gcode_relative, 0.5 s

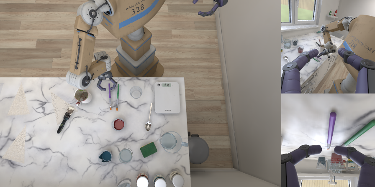R 182 -435 935, 54 -42 -73, 62 78 0, 22, tips 0 -20 130, 0 19 130. L 323 110 1370, -30 -95 -7, -92 27 28, 40, tips 0 29 146, 0 -28 147. Camera 534 -483 2028, -16 17 -97, 71 71 0

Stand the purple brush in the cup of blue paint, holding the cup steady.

T1 G91 G1 X3.1 Y0.1 Z-28.3 A0.0 B0.0 C0.0 S22.0
T2 G91 G1 X0.0 Y0.0 Z0.0 A0.0 B0.0 C0.0 S39.9
